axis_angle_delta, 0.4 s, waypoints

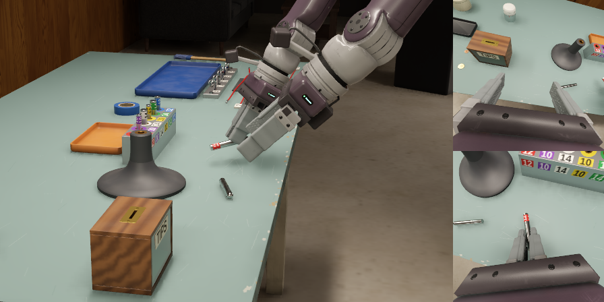R 591 -42 874, 47 15 -87, 36 -93 4, 11. L 537 313 979, 71 -4 -70, -5 -100 0, 94. Camera 482 1337 1296, 9 -95 -31, -100 -10 2

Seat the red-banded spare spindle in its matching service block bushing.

right position: -1.9 -1.8 -0.1; rotation: 0.07 0.08 0.99 31.0; gripper: 0.0
left position: 0.0 0.0 0.0; rotation: 0.68 -0.48 0.56 0.1
